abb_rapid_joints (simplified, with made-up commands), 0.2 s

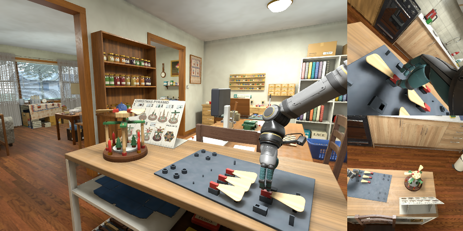R joints 32 47 8 81 33 68 -123, 495 -113 905, 0 0 -100, 18 98 0, 21, tips 12 23 105, 20 56 105, 5 57 106. Torso joints 578. Base. Camera 492 447 1190, 49 -86 -16, -87 -50 0
MoveAbsJ [32.4,46.7,7.5,80.9,32.5,67.6,-123.0], v10, fine, tool0;
g_MoveTo 21.4;
Set_thumb [12.2,22.6,105.0];
Set_index [19.6,56.1,105.3];
Set_middle [5.2,57.0,105.6];
Set_torso [578.2];
Set_base [0.0,0.0,0.0];

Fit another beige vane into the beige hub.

MoveAbsJ [32.5,48.8,7.7,81.1,32.8,65.5,-124.1], v80, fine, tool0;
Set_thumb [12.4,22.9,105.0];
Set_index [19.6,55.6,105.3];
Set_middle [5.2,56.5,105.6];
